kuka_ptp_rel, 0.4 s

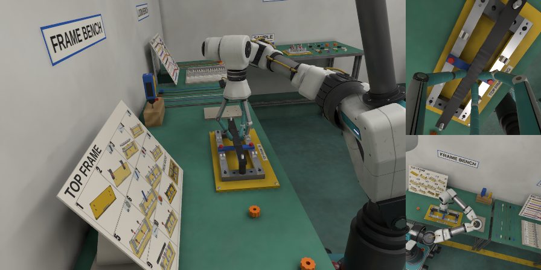R joints 128 58 -85 124 -70 102 62, 430 -179 66, 0 0 -100, -99 -11 0, 19, tips 0 -21 198, 11 9 197, -10 9 197. Torso joints 128. Base. Camera 447 649 510, 11 -88 -46, -99 -8 -7

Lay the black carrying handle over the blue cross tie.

PTP_REL {A1 -0.26, A2 -0.09, A3 -0.11, A4 -0.22, A5 -0.33, A6 -0.13, A7 -0.20}
GRIP(20.5)
SET_thumb({thumb_x 0.0, thumb_y -12.4, thumb_z 3.0})
SET_index({index_x 3.8, index_y 8.1, index_z 2.0})
SET_middle({middle_x -4.1, middle_y 10.3, middle_z 2.8})
